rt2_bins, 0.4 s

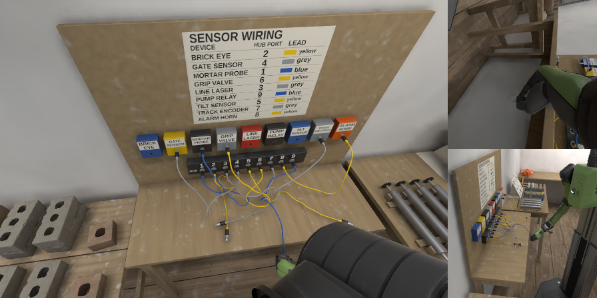R 194 -384 746, 53 -53 -66, 68 74 -4, 1, tips 14 35 124, 16 59 125, 6 43 70, -10 41 62. Base. Head -34 46. Camera 117 -46 1625, 58 -39 -72, -56 -83 0

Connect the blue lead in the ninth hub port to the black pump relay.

0 128 128 143 131 129 133 255 128 128 128 128 128 128 128 128 125 128 129 125 128 128 128 128 128
